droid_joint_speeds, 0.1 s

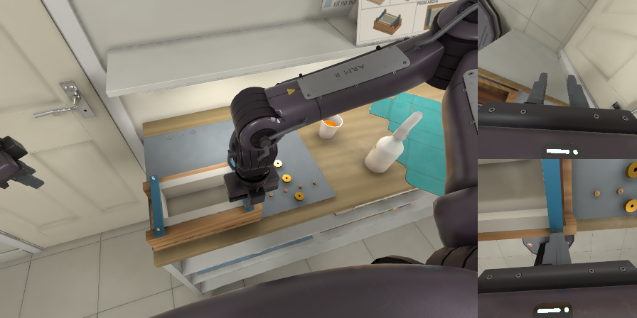R joints 103 35 -114 124 -71 0 -5, 363 -116 127, 0 0 -100, 2 -100 0, 0. L joints 110 63 -112 95 -77 4 62, 527 361 200, 17 0 -99, 85 51 14, 32. Torso joints 817. Base. Head -16 54. Camera 125 -19 658, 57 -16 -81, -28 -96 0

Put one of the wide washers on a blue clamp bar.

[-0.02, 0.01, 0.01, -0.01, 0.00, -0.02, 0.12, 0.96, 0.00, 0.00, 0.00, 0.00, 0.00, 0.00, 0.00, 0.71, 0.000, 0.000, 0.000, 0.00, 0.00, 0.00]
